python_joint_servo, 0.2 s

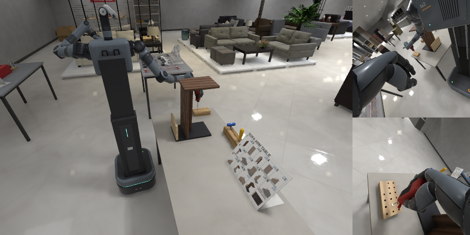R joints -23 29 40 67 0 -72 96, 46 -766 948, 0 0 -100, -75 -66 0, 35, tips 16 22 123, 26 73 124, 6 73 125, -14 66 121. L joints 59 55 -28 108 125 -95 -48, 460 81 1389, -7 -10 -99, 47 88 -12, 10, tips 17 -34 123, 25 -60 124, 6 -60 125, -14 -61 120. Torso joints 918. Base. Camera -1492 -55 1799, 80 -24 -56, -30 -95 -1
right.servo_j([-0.394, 0.505, 0.692, 1.167, -0.006, -1.263, 1.679])
right.gripper.move(0.035)
right.move_thumb(0.016, 0.022, 0.123)
right.move_index(0.026, 0.073, 0.124)
right.move_middle(0.006, 0.073, 0.125)
right.move_ring(-0.014, 0.066, 0.121)
left.servo_j([1.038, 0.965, -0.488, 1.885, 2.174, -1.652, -0.835])
left.gripper.move(0.010)
left.move_thumb(0.017, -0.034, 0.123)
left.move_index(0.025, -0.060, 0.124)
left.move_middle(0.006, -0.060, 0.125)
left.move_ring(-0.014, -0.061, 0.120)
torso.move(0.918)
base.move(0.000, 0.000, 0.000)

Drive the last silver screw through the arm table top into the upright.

right.servo_j([-0.415, 0.511, 0.693, 1.210, 0.013, -1.293, 1.675])
right.gripper.move(0.020)
right.move_thumb(0.024, 0.068, 0.103)
right.move_index(0.023, 0.043, 0.114)
right.move_middle(0.006, 0.054, 0.118)
left.servo_j([1.035, 0.967, -0.488, 1.887, 2.174, -1.650, -0.837])
left.gripper.move(0.011)
left.move_index(0.024, -0.060, 0.125)
left.move_ring(-0.013, -0.061, 0.120)
torso.move(0.919)
